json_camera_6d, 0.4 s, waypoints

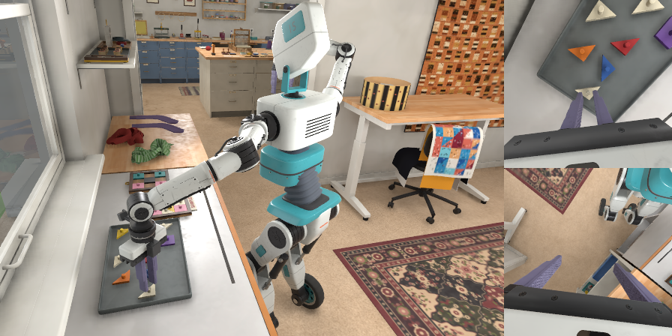R 161 -421 1805, -5 90 44, -70 28 -66, 128. L -299 331 971, -5 90 44, 48 -36 80, 25. Base. Camera 786, 5 -90 -44
{"right": {"position": [0.161, -0.421, 1.805], "rotation": [0.715, 0.339, -0.612, -0.698, 0.282, -0.658], "gripper": 0.128}, "left": {"position": [-0.299, 0.331, 0.971], "rotation": [-0.878, -0.249, 0.408, 0.475, -0.362, 0.802], "gripper": 0.025}, "base": [0.000, 0.000, 0.000]}

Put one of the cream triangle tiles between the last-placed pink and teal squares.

{"right": {"position": [0.161, -0.421, 1.805], "rotation": [0.715, 0.339, -0.612, -0.698, 0.283, -0.658], "gripper": 0.128}, "left": {"position": [-0.300, 0.348, 0.980], "rotation": [-0.879, -0.248, 0.408, 0.475, -0.361, 0.803], "gripper": 0.025}, "base": [0.000, 0.000, 0.000]}
